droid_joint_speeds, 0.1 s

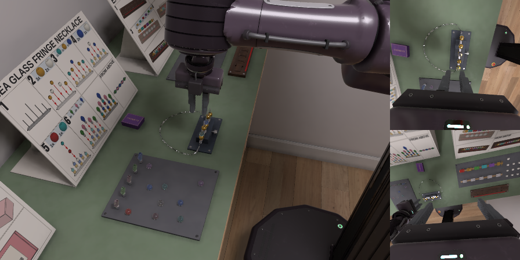R joints 135 22 -129 86 -75 42 145, 539 -166 360, 0 0 -100, 0 -100 0, 110. L joints 97 23 -113 101 -69 2 82, 447 72 121, 1 0 -100, -100 -9 0, 21. Torso joints 783. Camera 206 757 724, 25 -68 -68, -94 -35 1

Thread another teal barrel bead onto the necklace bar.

[0.00, 0.00, 0.00, 0.01, 0.00, 0.00, 0.00, 0.00, -0.05, 0.58, -0.20, 0.08, 0.14, -0.14, -0.52, 0.81, 0.001]
